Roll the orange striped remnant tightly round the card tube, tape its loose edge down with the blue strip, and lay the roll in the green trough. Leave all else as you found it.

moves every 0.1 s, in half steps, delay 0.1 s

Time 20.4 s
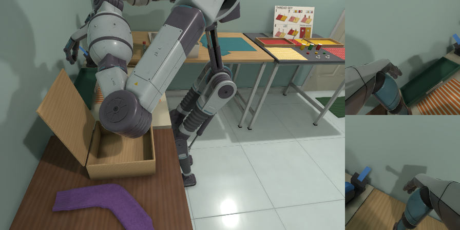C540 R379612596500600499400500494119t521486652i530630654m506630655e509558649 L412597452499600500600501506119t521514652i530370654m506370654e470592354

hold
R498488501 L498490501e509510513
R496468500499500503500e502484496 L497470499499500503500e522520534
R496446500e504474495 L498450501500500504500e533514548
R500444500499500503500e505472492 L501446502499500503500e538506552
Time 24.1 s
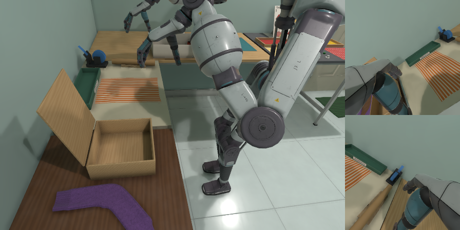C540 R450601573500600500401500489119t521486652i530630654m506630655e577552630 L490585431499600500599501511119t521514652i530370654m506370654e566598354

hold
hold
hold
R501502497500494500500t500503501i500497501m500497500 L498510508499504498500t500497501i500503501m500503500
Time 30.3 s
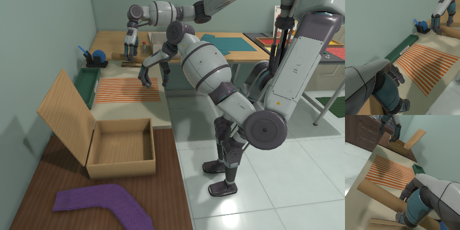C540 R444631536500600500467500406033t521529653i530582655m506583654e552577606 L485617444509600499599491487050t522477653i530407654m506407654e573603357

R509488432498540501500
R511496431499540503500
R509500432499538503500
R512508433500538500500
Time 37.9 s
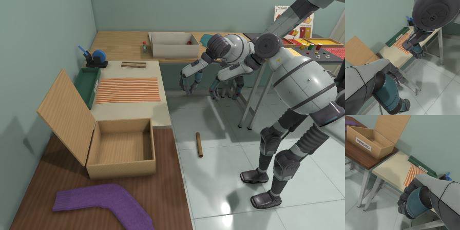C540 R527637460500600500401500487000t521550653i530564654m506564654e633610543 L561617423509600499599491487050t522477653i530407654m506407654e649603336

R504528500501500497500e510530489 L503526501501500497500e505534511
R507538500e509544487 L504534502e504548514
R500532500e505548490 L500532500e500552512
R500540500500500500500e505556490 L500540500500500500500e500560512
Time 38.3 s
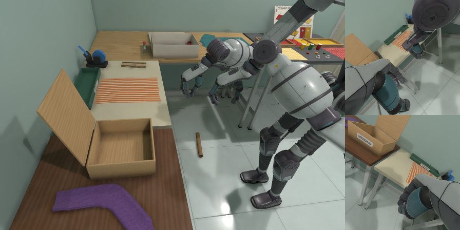C540 R528644461501600500401501487000t521550653i530564654m506564654e635618541 L561624423510599499599490487050t522477653i530407654m506407654e651611338

R500546500e504562488 L501548502e501566513
R500550500e506564487 L500550500e503568515
R500554500e506564487 L500552500e504566514
R497546499e502560489 L500546500e499562513
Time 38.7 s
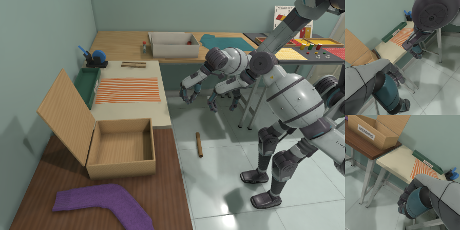C540 R528655461502600500401502487000t521550653i530564654m506564654e636631539 L562635424511599499599489487050t522477653i530407654m506407654e652625341

R497542499e501556490 L498542501e498560511
R500538500e499554491 L498538501e495556510
R500538500e500554493 L500540500e497556509
R499538498e500554493 L499538498e497556509
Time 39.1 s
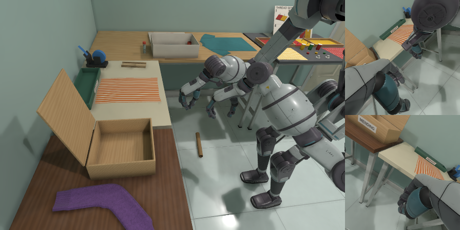C540 R528663461501600500401501487000t521550653i530564654m506564654e636642537 L562644424511599499599489487050t522477653i530407654m506407654e651637343

R499542498e501554490 L497542499e499556510
R497542499e502552492 L498544501e501554509
R498542501e503550493 L498542501e501552509
R500540500e503548493 L500538500e500550507
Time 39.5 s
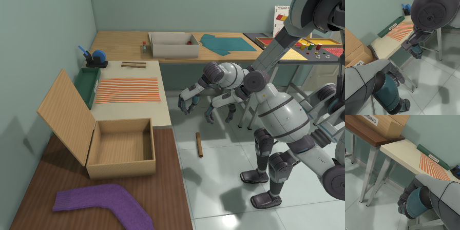C540 R528673461501600500401501487000t521550653i530564654m506564654e637653535 L561654424511599499599489487050t522477653i530407654m506407654e651648345

R500538500e503546493 L500538500e500548507
R498536501e501546494 L500538500e502548506
R498542501e503546493 L498542501e503548508
R499542498e505546492 L498542501498500501500e504548507
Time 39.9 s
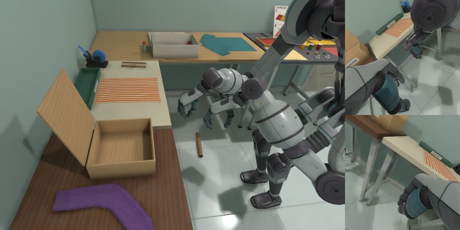C540 R527682461501600500401501487000t521550653i530564654m506564654e637663534 L561662424511599499599489487050t522477653i530407654m506407654e651658347

R499542498e505544492 L499542498e504546507
R499538498e504544495 L499540498e504544507
R500538500501500502500e504542495 L500538500e503544505
R500538500e504542495 L499538503e503544505
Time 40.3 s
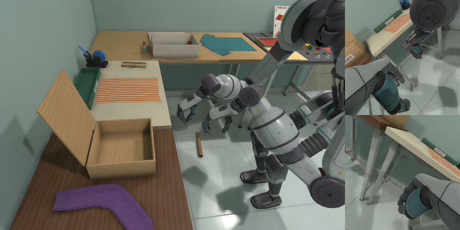C540 R527689460501600500401501487000t521550653i530564654m506564654e638672532 L561669423510599499599490487050t522477653i530407654m506407654e652668348

R498542501e506542494 L498542501e506544506
R498542501e506542494 L500542500e507544507
R500540500e504542495 L500540500e506544506
R500540500e504542495 L500540500e506544506
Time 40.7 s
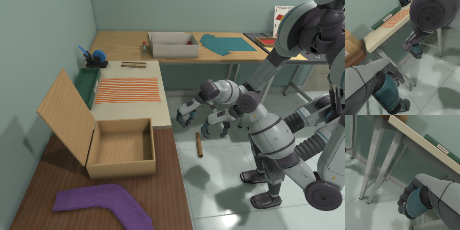C540 R527697461501600500401501487000t521550653i530564654m506564654e638680531 L561678423510599499599490487050t522477653i530407654m506407654e653677350

R499540498e503542493 L500538500e503544505
R499540498e505544492 L500540500e504544507
R500542500e505544492 L497542499501500502500e506544506
R500542500e506544494 L498542501e504546507
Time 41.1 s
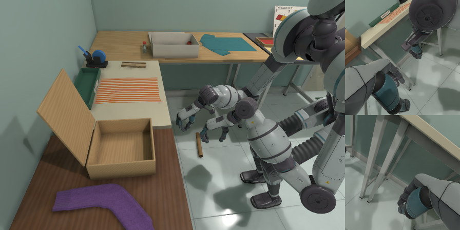C540 R527705461501600500401501487000t521550653i530564654m506564654e639689530 L561686423510600499599490487050t522477653i530407654m506407654e654686351

R500542500e506546494 L500542500e505548508
R497542499e505546492 L500542500e504548509
R498542501e505546492 L500542500e502548511
R500540500e503548491 L500540500e500550512
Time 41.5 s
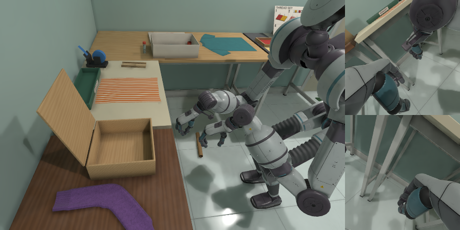C540 R527714461501600500401501487000t521550653i530564654m506564654e640699528 L561695423509600499599491487050t522477653i530407654m506407654e655695353

R500536500498500501500e503550491 L500538500e499552513
R499530498e500550488 L500532500e494552516
R497524499e500540488 L497524499e495542515
R499516498e501526487 L497516499e500528514
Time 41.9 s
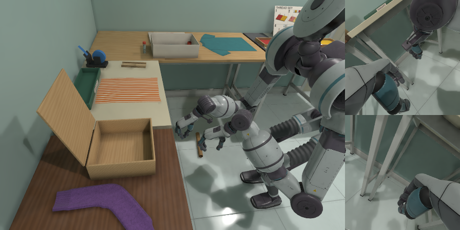C540 R526721460500600499401500487000t521550653i530564654m506564654e640709526 L561702423509600499599491487050t522477653i530407654m506407654e654706356

Re505512490 Le503514512
L501502502498500501500
hold
hold
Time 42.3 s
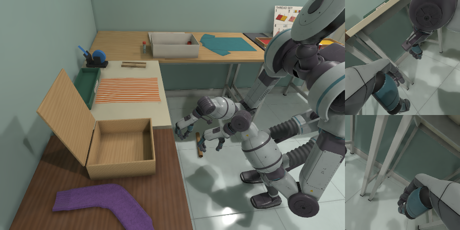C540 R526721460500600500401500487000t521550653i530564654m506564654e640710524 L561702423509600499599491487050t522477653i530407654m506407654e654707357

R507512510i500498499m500501500
R513524525t500491501i500510502m499512502
R524542544500502500500t501476502i500525502m499528502
R532556560501504502500t501468501i501534501m500533501
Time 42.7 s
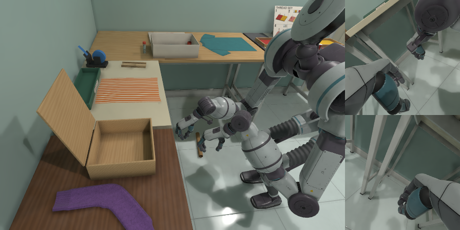C540 R529726465500600500401500487012t521542654i530574656m505575656e645709528 L561702423509600499599491487050t522477653i530407654m506407654e654707357

R540566569501504502500t501471500i499526499m500530499
R542568576500504500500t500479499i499518498
R542570576500504500500t499489499i499510499m500509499
R542572576500504500500t499495499
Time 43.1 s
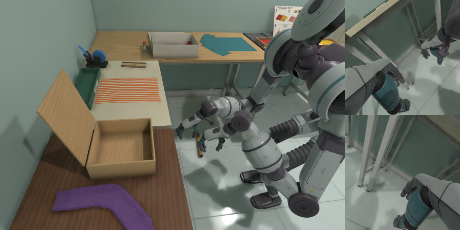C540 R537739480500600500400500490072t521511654i529603655m505605655e662706539 L561702423509600499599491487050t522477653i530407654m506407654e654707357

R543570574500504500500
R543570574500504500500
R542570576500504500500
R542570576502504499500
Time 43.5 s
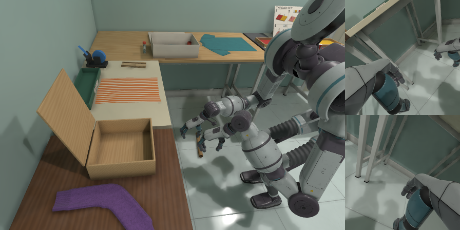C540 R546754495500600500400500493075t521510653i530605655m505606655e676700548 L561702423509600499599491487050t522477653i530407654m506407654e654707357

R542570576502504499500
R542570576501504502500
R543570574501504502500
R543570574500504500500
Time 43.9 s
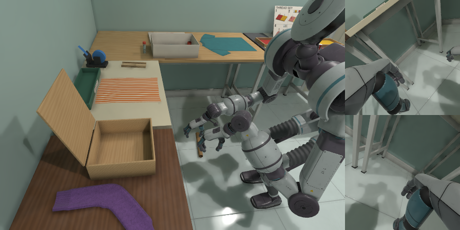C540 R555768511500600500400500496075t521510653i530605655m505606655e686694554 L561702423509600499599491487050t522477653i530407654m506407654e654707357

R540568574500504500500
R540568574500504500500
R539570568
R534568564500502500500
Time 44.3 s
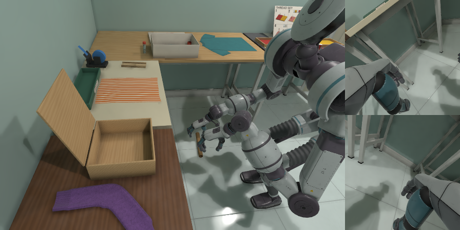C540 R563783526500600500400500498075t521510653i530605655m505606655e692689559 L561702423509600499599491487050t522477653i530407654m506407654e654707357

R533568559
R531568556
R530568554
R530566554
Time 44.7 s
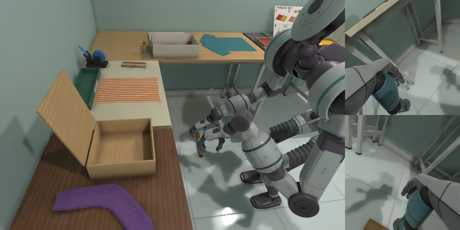C540 R570797538500600500400500499075t521510653i530605655m505606655e693687562 L561702423509600499599491487050t522477653i530407654m506407654e654707357

R531566556
R530566554
R529564553
R526560548
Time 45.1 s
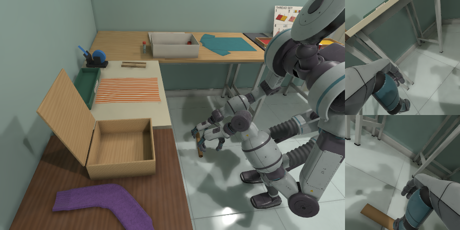C540 R576811549500600500400500499075t521510653i530605655m505606655e690686565 L561702423509600499599491487050t522477653i530407654m506407654e654707357

R521546536
R513530525
R508514512
hold
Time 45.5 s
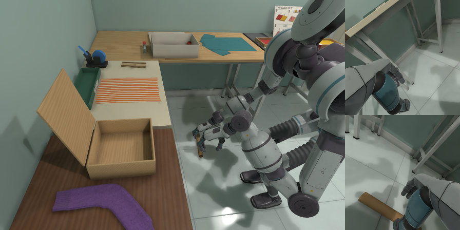C540 R579818554500600500400500499075t521510653i530605655m505606655e688686566 L561702423509600499599491487050t522477653i530407654m506407654e654707357

hold
hold
R500518500t500505500i500498500m500496500
R500540500500502500500t500507500i500496500m500495500
R500564500m500495500
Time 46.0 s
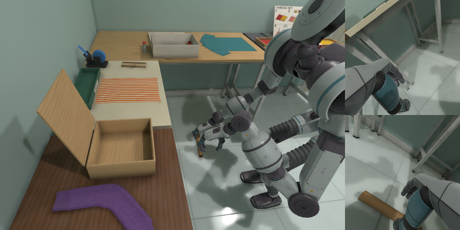C540 R579821555500600500400500499069t521514653i530604655m506603655e686688565 L561702423509600499599491487050t522477653i530407654m506407654e654707357

R500576500t500505500i500496500m500495500
R498576501t500504500i500496500m500495500
R500568500i500495500m500495500
R500550500t500503500i500495500m500495500
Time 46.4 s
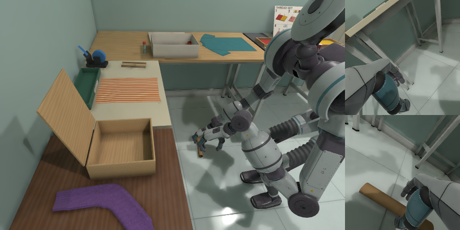C540 R579837554500600500400500500058t521519653i529598655m506597655e676694559 L561702423509600498599491487050t522477653i530407654m506407654e654707357

R500534500t500503500i500495500m500495500
R498518501t500504500i500494500m500495500
R500510500502502499500t500504500i500494500m500495500
Rt500504500i500494500m500494500
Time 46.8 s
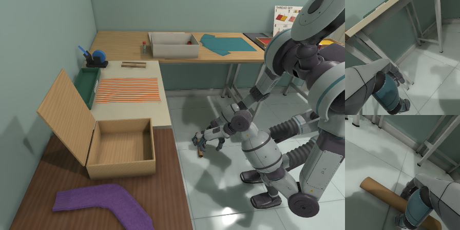C540 R579842555500600500400500500048t521523653i529592655m506591655e672696557 L561702423509600499599491487050t522477653i530407654m506407654e654707357

Rt500504500i500494500m500495500
Rt500504500i500494500m500494500
Rt500504500i500494500m500494500
Rt500504500i500494500m500494500
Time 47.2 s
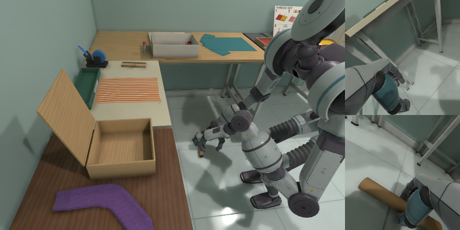C540 R579842554500600500400500500037t521527653i529584655m506584655e673697556 L561702423509600499599491487050t522477653i530407654m506407654e654707357

Rt500504500i500494500m500498500
Rt500501500i500498500
Rt500506499i500496499m500498499
Rt501512497i500493497m500495498
R500490500t501516497i500491497m500494498
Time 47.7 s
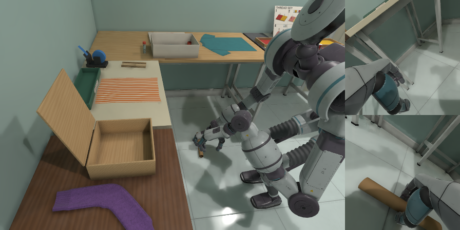C540 R579842554500600500400500500033t522528653i529581655m505582655e673697556 L561702423509600499599491487050t522477653i530407654m506407654e654707357

R500478500
R499460498i500490498m501494498
R497444495500498500500
R491432482
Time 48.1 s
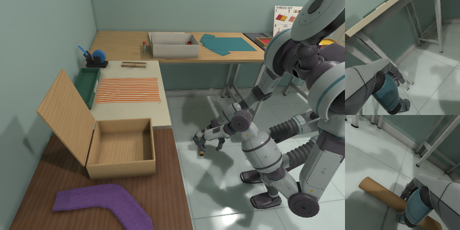C540 R579834554500600501400500500032t522529653i530581655m506581655e679694559 L561702423509600499599491487050t522477653i530407654m506407654e654707357

R482426469498496501500
R474424452498494501500
R469420444500492500500e519482519
R467420438500492500500
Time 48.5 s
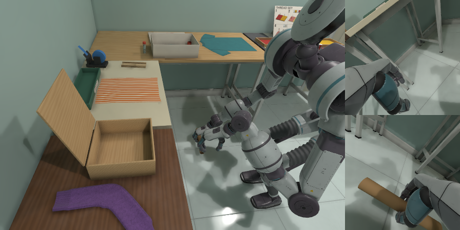C540 R574818545500600501400500496032t522529653i530581655m506581655e686690562 L561702423509600499599491487050t522477653i530407654m506407654e654707357

R465418439500492500500
R465420439500492500500
R465420439500492500500
R467420438497492499500
